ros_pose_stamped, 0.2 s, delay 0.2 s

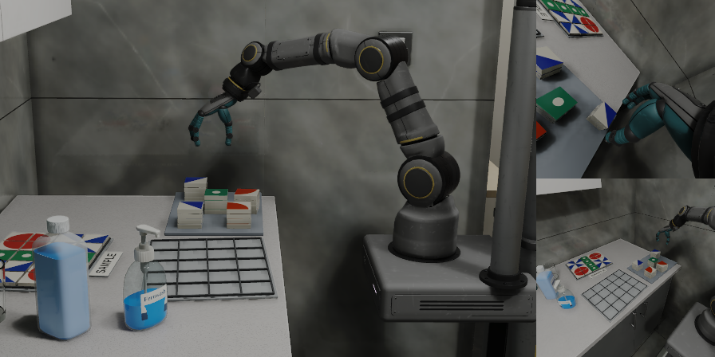R 512 -239 1057, -1 0 -100, 100 2 -1, 58, tips 13 5 105, 18 75 106, 3 75 105. Base. Camera 416 1590 1490, -2 -96 -27, -100 2 1
pose: {position: {x: 0.5121, y: -0.2387, z: 1.0572}, orientation: {x: -0.701, y: -0.713, z: 0.001, w: 0.004}}
gripper: {position: 0.0576}
thumb: {thumb_x: 0.0128, thumb_y: 0.0045, thumb_z: 0.1048}
index: {index_x: 0.0177, index_y: 0.0745, index_z: 0.1056}
middle: {middle_x: 0.0035, middle_y: 0.0750, middle_z: 0.1053}
base: {forward: 0.0000, left: 0.0000, turn_left: 0.000}

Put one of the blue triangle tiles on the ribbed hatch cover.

pose: {position: {x: 0.5510, y: -0.2418, z: 1.0101}, orientation: {x: -0.701, y: -0.713, z: 0.000, w: 0.000}}
gripper: {position: 0.0578}
thumb: {thumb_x: 0.0128, thumb_y: 0.0050, thumb_z: 0.1046}
index: {index_x: 0.0177, index_y: 0.0747, index_z: 0.1056}
middle: {middle_x: 0.0035, middle_y: 0.0754, middle_z: 0.1053}
base: {forward: 0.0001, left: -0.0001, turn_left: 0.000}
